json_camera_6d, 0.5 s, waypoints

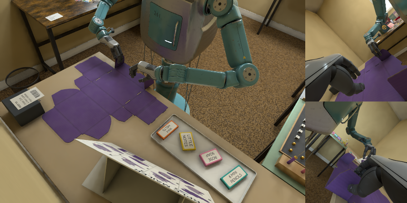R -187 -227 1143, 24 87 43, 59 22 -78, 22, tips 15 29 124, 21 65 125, 4 65 125. L -69 -112 964, -49 38 79, 74 66 14, 22, tips 15 -28 124, 21 -65 125, 4 -65 125. Base. Camera 790, 8 -65 -76
{"right": {"position": [-0.187, -0.227, 1.143], "rotation": [0.773, -0.440, 0.458, 0.588, 0.223, -0.777], "gripper": 0.022, "thumb": [0.015, 0.029, 0.124], "index": [0.021, 0.065, 0.125], "middle": [0.004, 0.065, 0.125]}, "left": {"position": [-0.069, -0.112, 0.964], "rotation": [0.462, -0.654, 0.599, 0.741, 0.656, 0.144], "gripper": 0.022, "thumb": [0.015, -0.028, 0.124], "index": [0.021, -0.065, 0.125], "middle": [0.004, -0.065, 0.125]}, "base": [0.000, 0.000, 0.000]}

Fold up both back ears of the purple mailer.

{"right": {"position": [-0.188, -0.243, 1.135], "rotation": [0.785, -0.428, 0.447, 0.574, 0.232, -0.785], "gripper": 0.021, "thumb": [0.015, 0.029, 0.124], "index": [0.021, 0.065, 0.125], "middle": [0.004, 0.064, 0.125]}, "left": {"position": [-0.068, -0.069, 0.921], "rotation": [0.502, -0.636, 0.586, 0.750, 0.658, 0.073], "gripper": 0.022, "thumb": [0.015, -0.028, 0.124], "index": [0.021, -0.065, 0.125], "middle": [0.004, -0.065, 0.125]}, "base": [0.000, 0.000, 0.000]}
